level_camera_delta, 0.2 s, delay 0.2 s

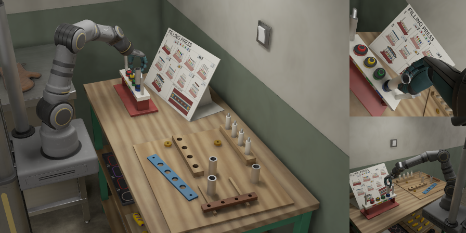R -162 893 1778, 0 100 0, 85 0 52, 23, tips 13 19 104, 17 56 105, 3 55 105. Base. Camera 1085, 0 54 84, 100 0 0

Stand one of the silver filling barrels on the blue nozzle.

R503504501500501502485t501509498i500494498m500498499 B500500500
